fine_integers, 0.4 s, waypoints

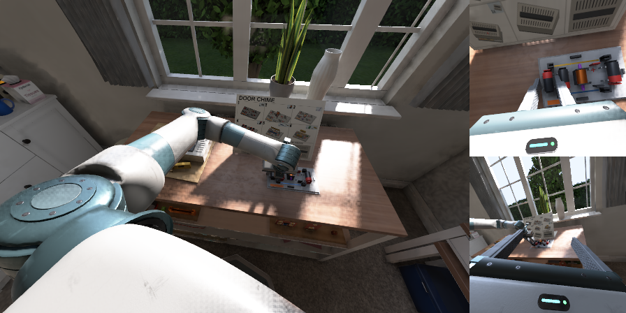R 279 -446 314, 77 63 -7, 57 -73 -38, 128. L 578 89 31, 37 15 -92, 37 -93 0, 38. Base. Head 30 50. Camera 120 37 652, 56 32 -76, 49 -87 0
27940,-44560,31403,-18732,-2771,-15118,12800,57801,8855,3056,-29468,-5700,-6131,3800,0,0,0,5162,8653

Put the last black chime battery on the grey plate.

27975,-44564,31396,-18732,-2781,-15128,12800,57889,8846,4656,-29492,-5690,-6134,3938,-3,-2,1,5145,8653
